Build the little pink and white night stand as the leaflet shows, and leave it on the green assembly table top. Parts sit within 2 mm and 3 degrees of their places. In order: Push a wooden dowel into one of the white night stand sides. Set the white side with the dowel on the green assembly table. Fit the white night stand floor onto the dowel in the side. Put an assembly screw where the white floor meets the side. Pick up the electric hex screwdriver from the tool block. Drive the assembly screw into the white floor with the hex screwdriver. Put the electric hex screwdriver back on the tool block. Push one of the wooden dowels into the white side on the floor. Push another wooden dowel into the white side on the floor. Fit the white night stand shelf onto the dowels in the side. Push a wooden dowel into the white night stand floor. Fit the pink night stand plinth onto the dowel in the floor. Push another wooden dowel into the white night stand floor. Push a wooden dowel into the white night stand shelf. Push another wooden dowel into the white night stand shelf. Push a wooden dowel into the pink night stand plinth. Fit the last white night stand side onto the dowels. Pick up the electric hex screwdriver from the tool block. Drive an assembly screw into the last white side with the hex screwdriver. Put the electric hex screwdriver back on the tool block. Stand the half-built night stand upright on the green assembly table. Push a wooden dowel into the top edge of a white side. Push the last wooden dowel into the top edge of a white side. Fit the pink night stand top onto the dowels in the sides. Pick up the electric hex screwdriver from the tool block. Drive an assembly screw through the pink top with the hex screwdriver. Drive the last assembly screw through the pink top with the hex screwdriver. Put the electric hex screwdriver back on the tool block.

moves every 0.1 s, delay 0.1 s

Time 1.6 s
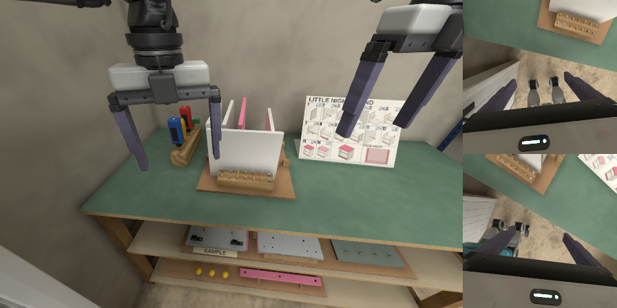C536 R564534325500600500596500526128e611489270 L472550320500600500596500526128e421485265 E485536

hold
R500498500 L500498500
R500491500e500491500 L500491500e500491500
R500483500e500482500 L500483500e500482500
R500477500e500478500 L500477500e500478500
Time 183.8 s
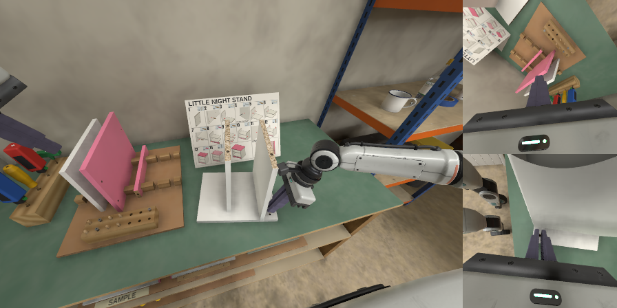C544 R530631326466594499497500600006e616547291 L407554318486588545458536417000e368524238 E485543

R500501500
R500505500500500499500
R501509500
R501510500
R500508500
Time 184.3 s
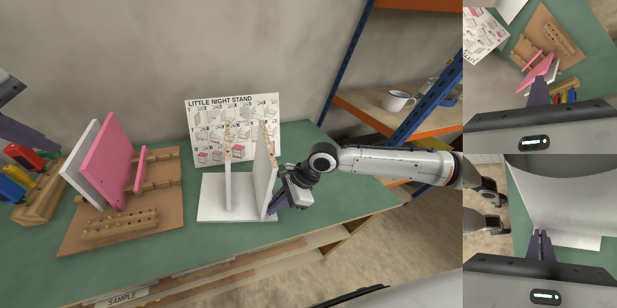C544 R530634326467594499497500600006e616548292 L407554318486588545458536417000e368524238 E485543

R500509500
R500510500
R501512500
R501514500
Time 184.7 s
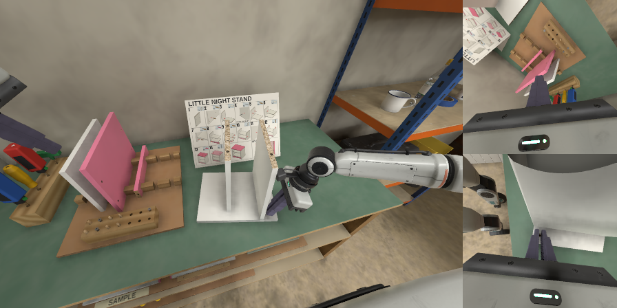C543 R530637327466594500497500600006e615550293 L407554318486588546458536417000e368524239 E485543

R501512500500500499500
hold
R501511500
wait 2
R501506500
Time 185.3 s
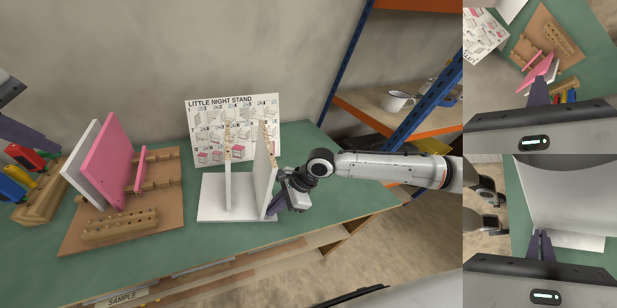C543 R530637327466594500497499600006e615550293 L407554318486588546458536417000e368524239 E485543

R501502500500500499516
R500500500
hold
hold
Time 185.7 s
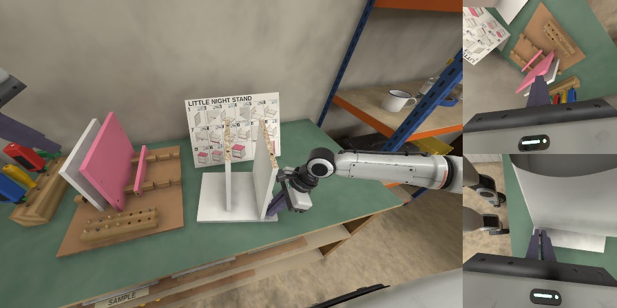C544 R530637326467594500497499600020e615550292 L407554318486588545458536417000e368524238 E485543

hold
R500500500
R500497500500500500514
R501482500
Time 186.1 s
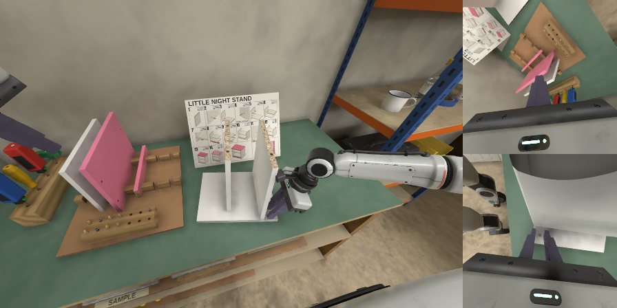C544 R530637326467594500497499600036e615550292 L407554318486588545458536417000e368524238 E485543

R502465500501499499500
R507456499503496496500
R511453500505493494500e505482497
R513451500505492492500e505481498
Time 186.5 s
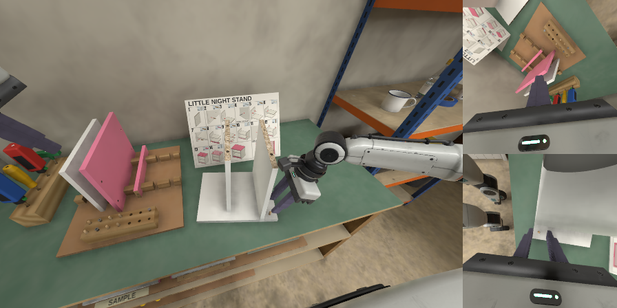C544 R534616326473596503490494599036e618543290 L407554318486588545458536417000e368524238 E485543

R513451499505492492500e503483499
R512451500506491492500e499485502
R510451501506491491500e498486505
R507451503506490490500e492486512
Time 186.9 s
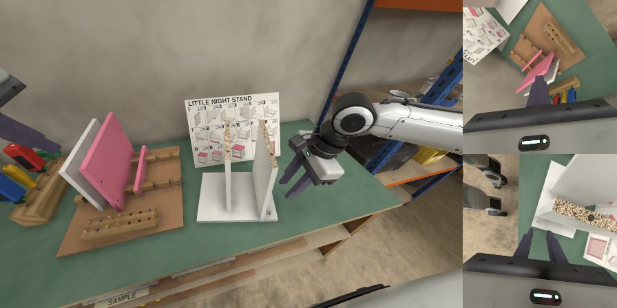C544 R538597326483598509478487597036e618536291 L407553318486588545458536417000e368524238 E485543

R504451505507489490500e487484515
R499452508508489490500
R494454510508489489500
R491455512508489489500
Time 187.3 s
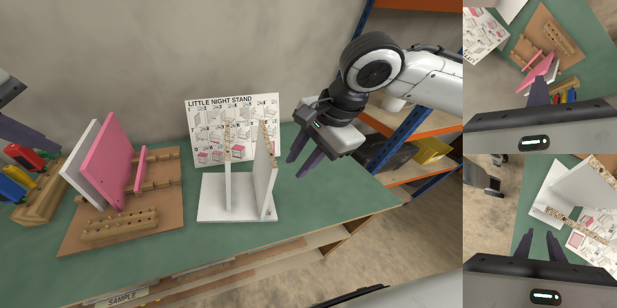C544 R538573330498598520457481588036e611529299 L407554318486588545458536417000e368524238 E485543

R490456512508489489500e474471519
R489457512508489490500e476461511
R490460511508489490500e479459505
R493476507505493494500e487474501
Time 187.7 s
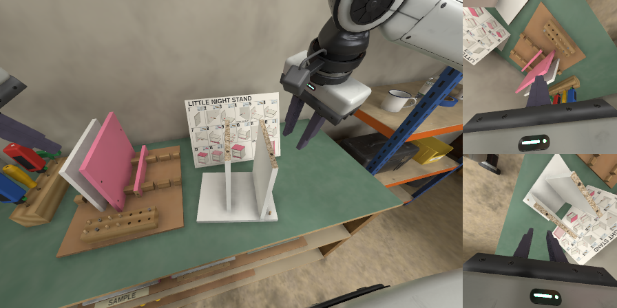C544 R533555335508594532441479578036e600514304 L407554318486588545458536417000e368524238 E485543

R498493503
R501500501500500500500
hold
B500500501
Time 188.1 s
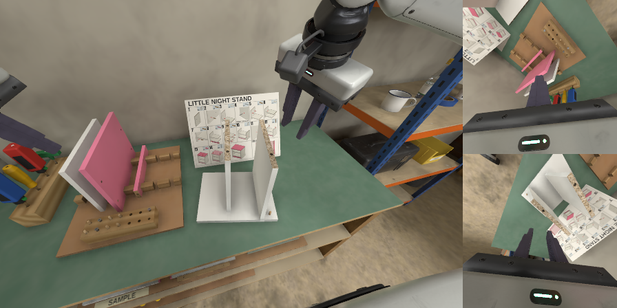C544 R533554335508594532440479577036e599511304 L407554318486588545458536417000e368524238 E485543

B500500508
B500500520
R499500500 B500500535
R498500500 L498500499 B500500548
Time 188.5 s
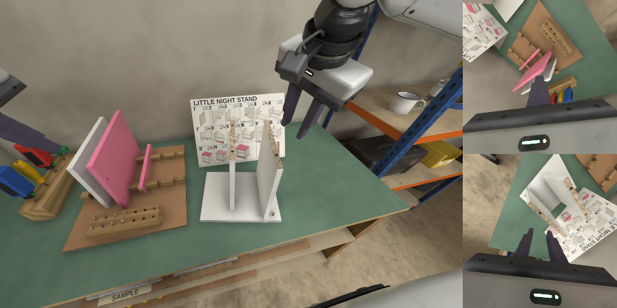C544 R533554335508594532440479577036e599511304 L407553318486588545458536417000e367524238 E485543

B500500558
R499500500 B500500566
L500500499 B500500571
B500500572
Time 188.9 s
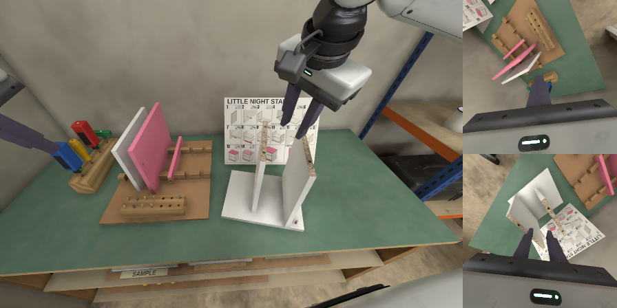C544 R533554335508594532440479577036e599511305 L406553318486588545458536417000e367524238 E485543

B500500570
R500500500 B500500565
B500500557
B500500547
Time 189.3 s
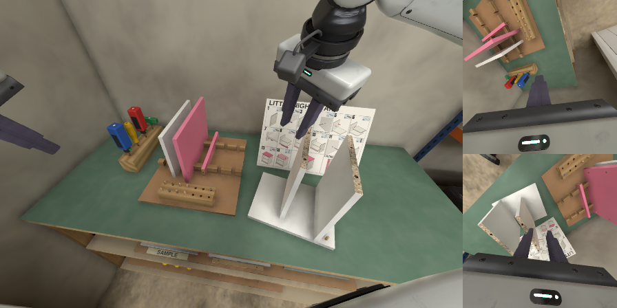C544 R533554335509594532440479577036e599511305 L407553318486588546458536417000e368524238 E485543

L501500501 B500500535
R501500500 B500500521
hold
R502500500 L501500501
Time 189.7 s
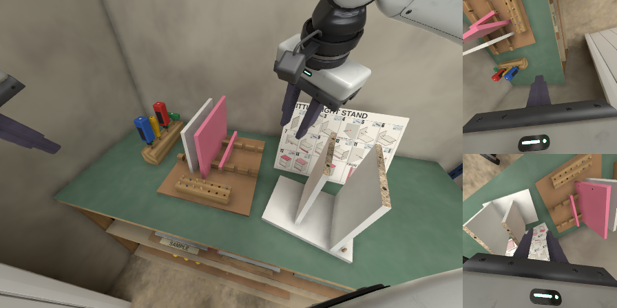C544 R533554335509594532440479577036e599511305 L407554318486588546458536417000e368524238 E485543

hold
hold
hold
R488518509503496497500e491495504
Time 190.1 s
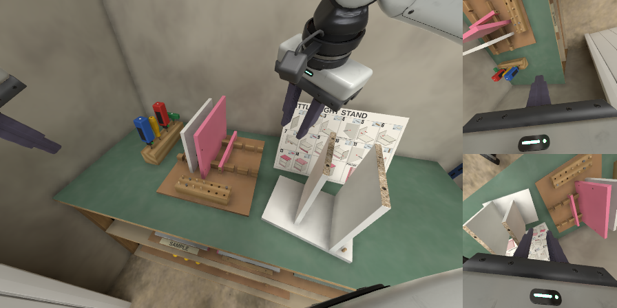C544 R533554335508594532440479577036e599511304 L407554318486588545458536417000e368524238 E485543

R477536518505493493500e478497513
R473543521506491491500
R472543521507491492500
R472543521507491492500
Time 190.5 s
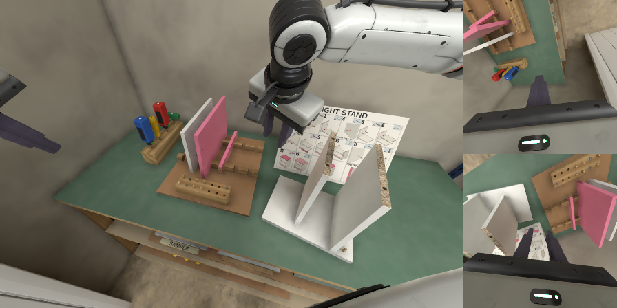C544 R521573345516589543428481566036e587513312 L407553318486588545458536417000e368524238 E485543

R473542521507491492500
R472542521507490492500
R471542521507490493500e464517513
R472542521507491493500e461516510
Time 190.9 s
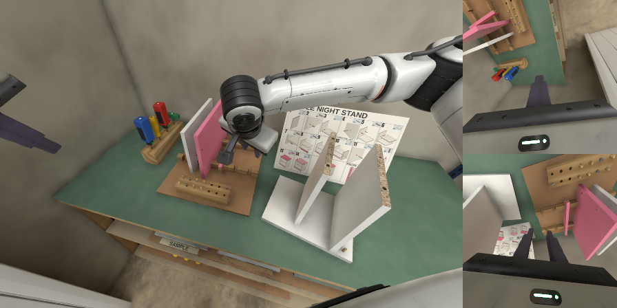C544 R509592354520582554417484554036e571520318 L407554318486588545458536417000e368524238 E485543

R472542521507491492500e461521508
R471542521507490492500e462529506
R471542521507490492500
R472542520507491492500
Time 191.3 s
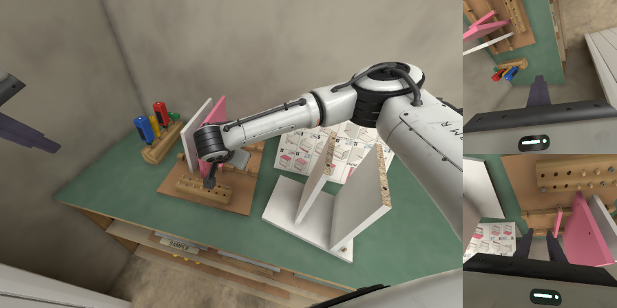C544 R498608362521575563410490542036e554531321 L407553318486588545458536417000e368523238 E485543

R471542520507491493500
R471541520506490493500
R474538519506491493500
R483524512504494496500
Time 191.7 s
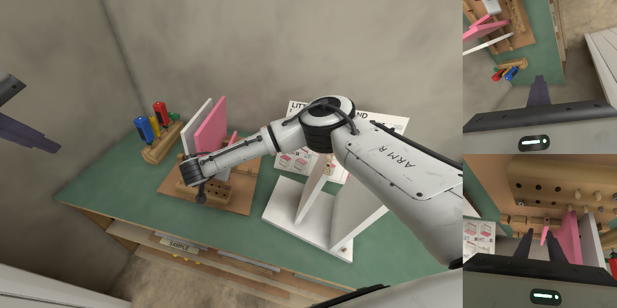C544 R486625371521566572404498530036e537544318 L407553318486588545458536417000e368523238 E485543

R493509504
hold
hold
hold
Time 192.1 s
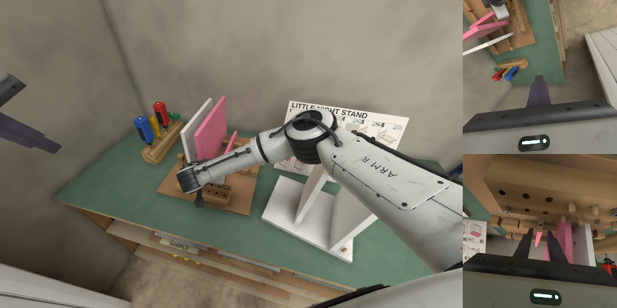C544 R484628372520565574404499527036e535546317 L407553318486588545458536417000e368523238 E485543

R502509510501500499500
R505517518
R505516516501499500500
R503509511
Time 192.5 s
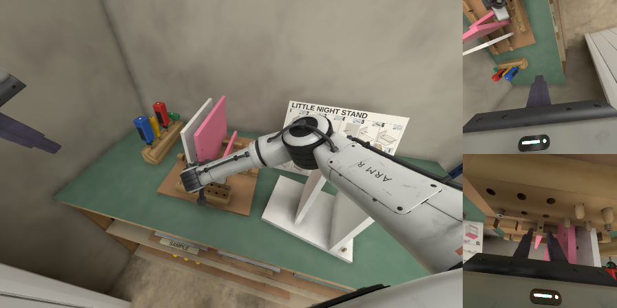C544 R486633377520564574404499527036e535549316 L407553318486588545458536417000e368523238 E485543

hold
R500501501500500500500
R500500500500500500464
R500500500
hold
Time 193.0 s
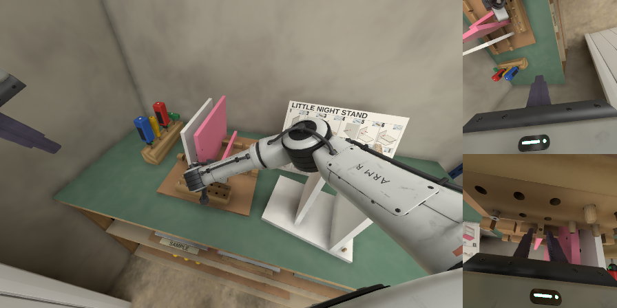C544 R486634378520563575404499527036e535550316 L407553318486588545458536417000e368524238 E485543

hold
hold
hold
hold
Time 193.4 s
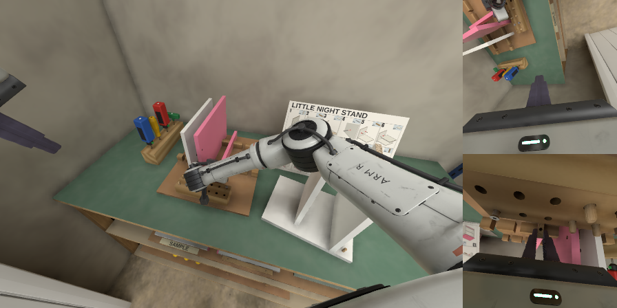C544 R486634379520563575404499527014e535550316 L407553318486588545458536417000e368524238 E485543

hold
R500488500
R500476500
R500471501e504480505
R500474500e504481504
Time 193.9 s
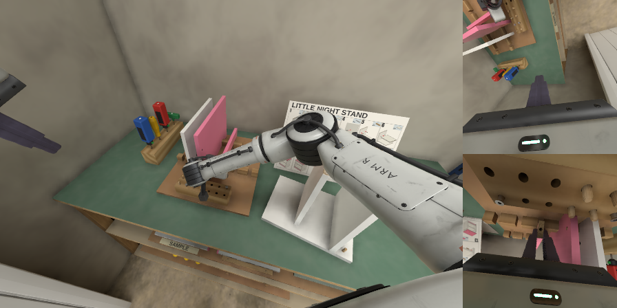C544 R486626378520564574404499527014e537544318 L407553318486588545458536417000e368523238 E485543

R500483500
R500493500
hold
hold
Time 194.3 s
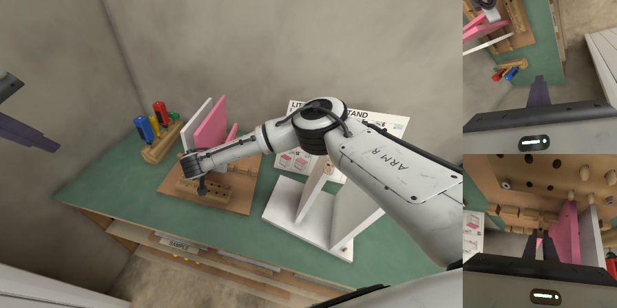C544 R486621378520564574404499527014e538541319 L407553318486588545458536417000e368523238 E485543

R499486491496503504500
R498472481491507509500
R498465478489508512500
R497467477489508512500
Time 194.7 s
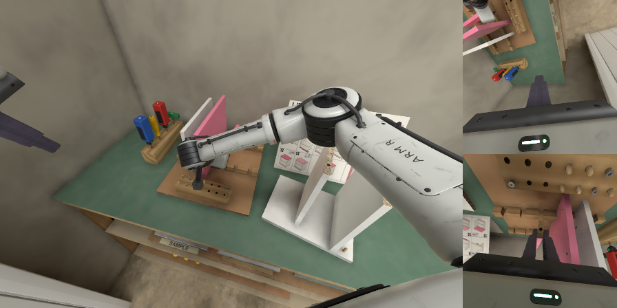C544 R486611372517574565407491535014e544534320 L407553318486588545458536417000e368523238 E485543

R497467477489508511500
R497467478489508511500
R497466478489508511500e516481500
R496466477489508511500
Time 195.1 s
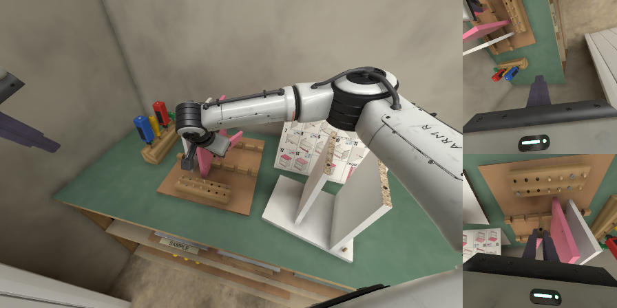C544 R484597362510587549414483548014e551527321 L407553318486588545458536417000e368523238 E485543

R495466477489508511500
R496467478489508511500
R496466478489508511500
R496466478489508511500
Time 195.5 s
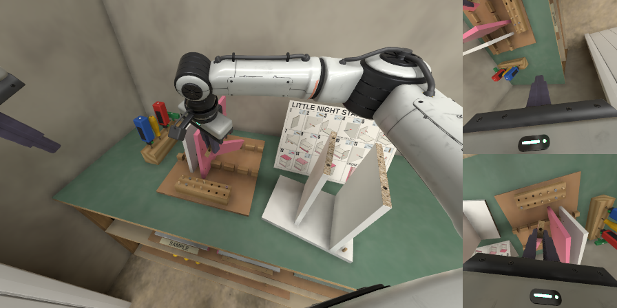C544 R482580351497595530426478563014e557522320 L407553318486588545458536417000e368523238 E485543

R496467478489508511500
R496469478489508511500
R497472478489508511500e515493498
R498477477489507511500
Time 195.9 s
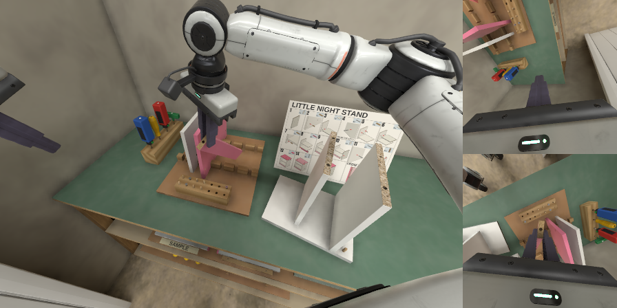C544 R481569342485598516436478574014e563520320 L407553318486588545458536417000e368523238 E485543

R498482478489507511500
R499487478488508511500
R500491478488508512500
R501495478489508512500
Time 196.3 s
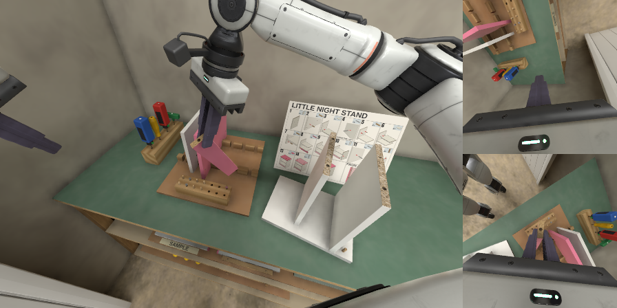C544 R480563332469595501450482584014e572523319 L407554318486588545458536417000e368524238 E485543

R502500478489508511500
R503504478488507511500
R503505479488507511500
R503506479489507511500
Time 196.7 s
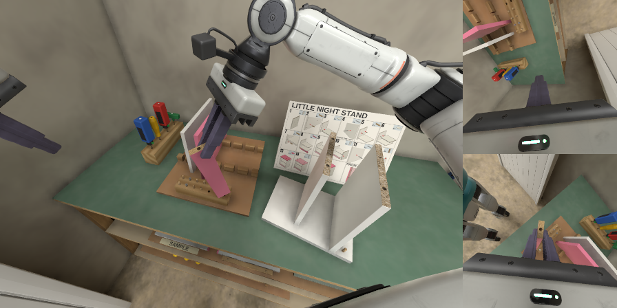C544 R481564322452587490463490592014e583531316 L407554318486588545458536417000e368524238 E485543

R503506479489507511500e529517488
R503505480489507511500e527516487
R503503488493504506500e518509491
R501501496
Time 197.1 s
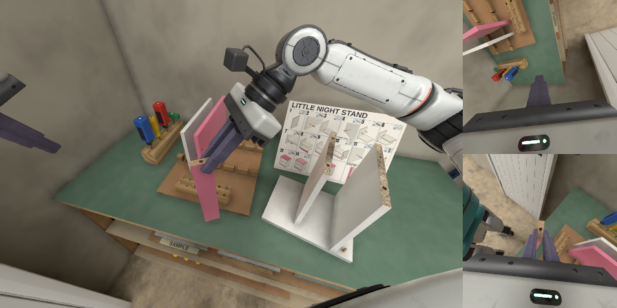C544 R483566315439577483472499596014e594537312 L407553318486588545458536417000e368524238 E485543

R499499500500500500500
R500500500
hold
R500500500499500500500 B500500499
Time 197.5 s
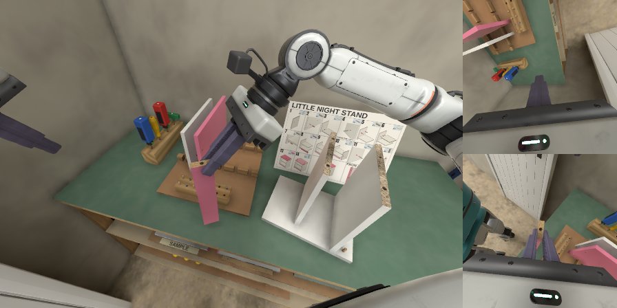C544 R483566315439577483472499596014e594537312 L407553318486588545458536417000e368524238 E485543

B500500494
B500500484
B500500473
R502499500 B500500462
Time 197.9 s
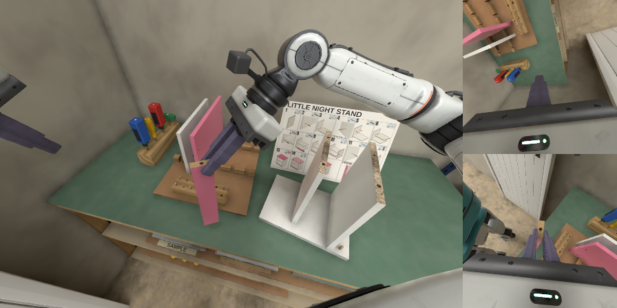C544 R482566315439577483472500596014e592537313 L407553318486588545458536417000e367524236 E485543

L501500501 B499500452
L501500501 B499500443
R501500500 B500500436
L501500500 B500500430
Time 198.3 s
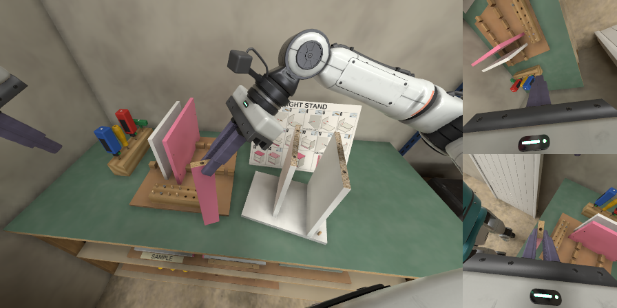C544 R483566315439577483472500596014e594537312 L407553318486588545458536417000e368524239 E485543

B499500426
B499500424
B499500423
B500500424
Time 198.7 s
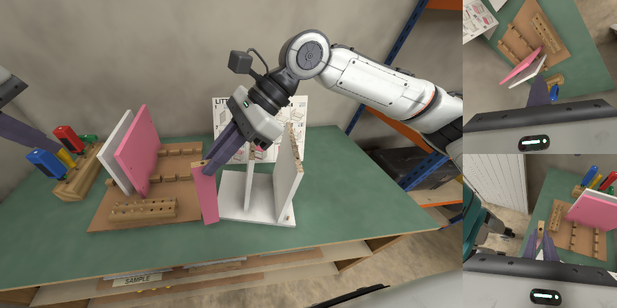C544 R483566315439577483472500596014e591537314 L407554318486588545458536417000e367524235 E485543

B500500427
B500500431
B499500437
B499500445
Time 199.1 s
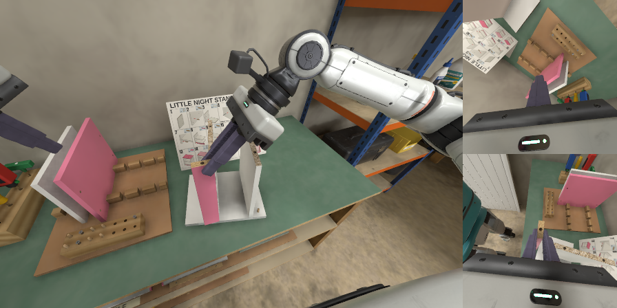C544 R483566315439577483472500596014e592537313 L407554318486588545458536417000e367523236 E485543

B499500454
B500500463
B500500474
R499500500 L499500500 B500500485
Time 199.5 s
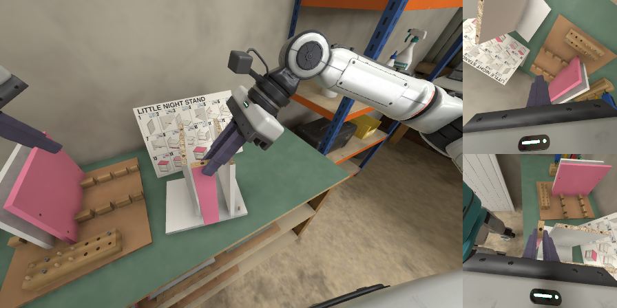C544 R483566315439577483472500596014e594537311 L407554318485588545458536417000e368523239 E485543

L498500499
hold
R499499500 L500500499
hold
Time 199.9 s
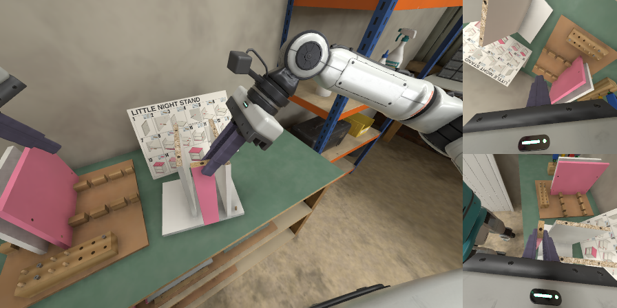C544 R483566315439577483472500596014e594537312 L407554318486588545458536417000e368524238 E485543

hold
R521494502
R541489505
R549487507
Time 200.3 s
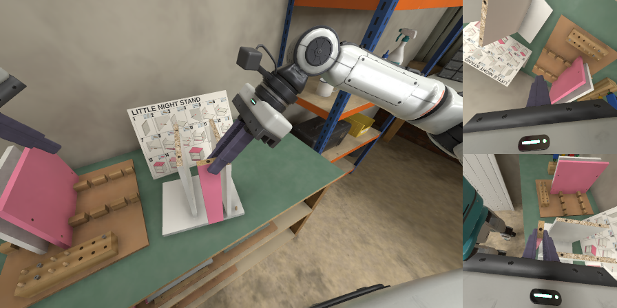C544 R491564316439577483473500596014e601537307 L407554318486588545458536417000e368524238 E485543

R547488508
R538493517
R527499526
R507508531e496500504
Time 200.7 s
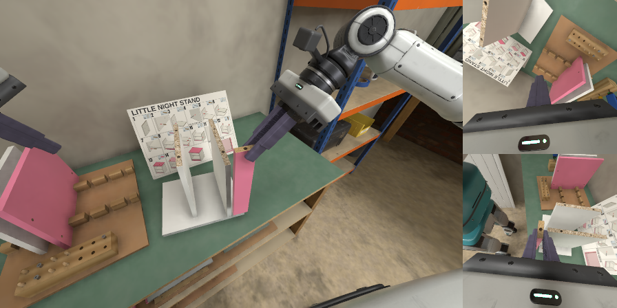C544 R508561323439577483472500596014e610537300 L407553318486588545458536417000e368524238 E485543

R490516529
R487518519501500500500
R494516508
R499510502
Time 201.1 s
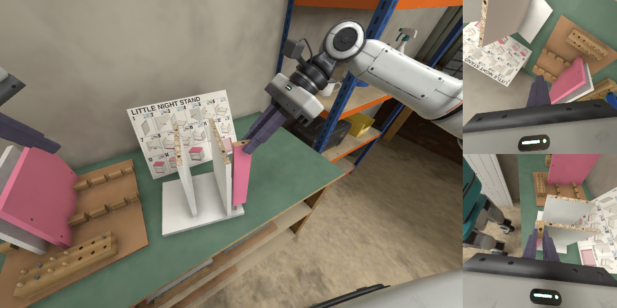C544 R505568331439577482472500596014e606538304 L407553318486588545458536417000e368523238 E485543

R500504501
hold
hold
hold
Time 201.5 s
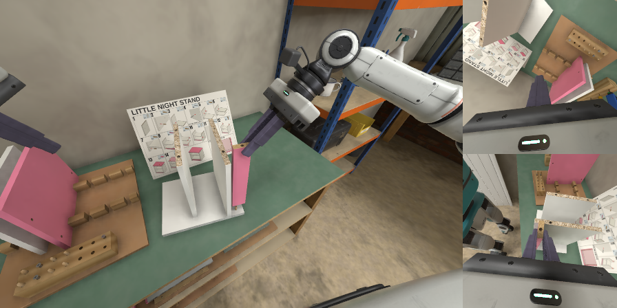C544 R505569332439577483472499596014e606539304 L407553318486588545458536417000e368523238 E485543

hold
hold
hold
R499499500
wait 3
R498503499
R495506498
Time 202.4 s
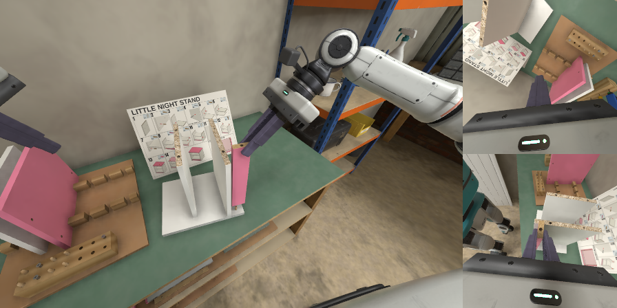C544 R504569332439577483472499596014e605539304 L407553318486588545458536417000e368523238 E485543

R495506497
R497504498
R499502500500501499500
hold
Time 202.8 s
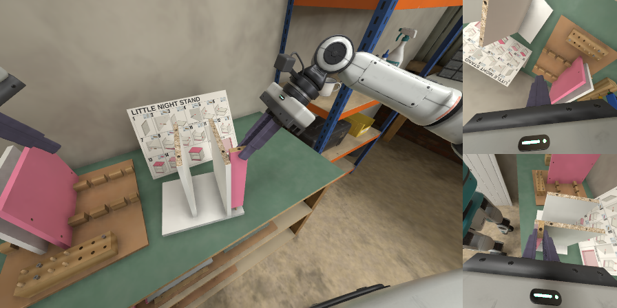C544 R502571331439578483473499596014e605540304 L407553318486588545458536417000e368523238 E485543

hold
hold
R500503499499500501500
R500506499
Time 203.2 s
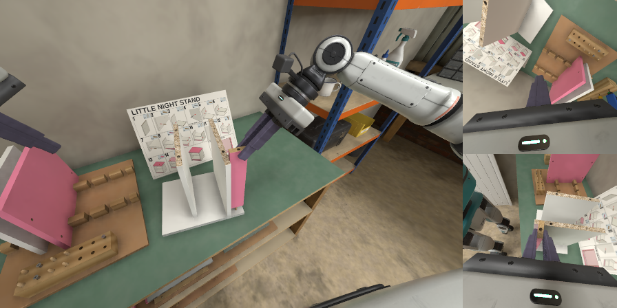C544 R502572331439577483473500596014e605540304 L407553318486588545458536417000e368523238 E485543

R500508499
R499508500
R499509500
R499511500
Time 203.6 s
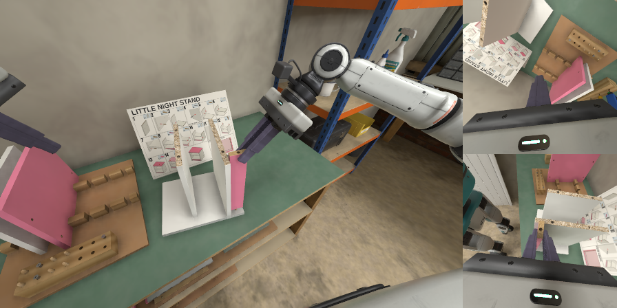C544 R502574331439577483472500596014e605541304 L407553318486588546458536417000e368524239 E485543

R499512500
hold
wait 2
R499505499
R499501499500500500522
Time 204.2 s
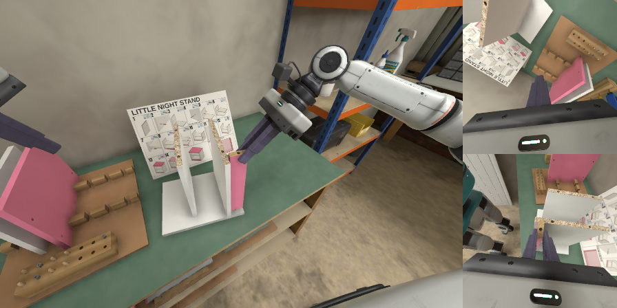C544 R502574331439577483472500596014e605541304 L407553318486588545458536417000e368524239 E485543

hold
R499500500
hold
hold
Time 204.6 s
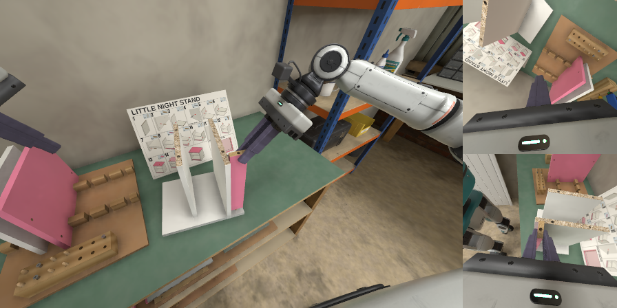C544 R502574331439577483472500596025e605541304 L407553318486588545458536417000e368523238 E485543

hold
R502497501
R513484504
R520471506500500501464
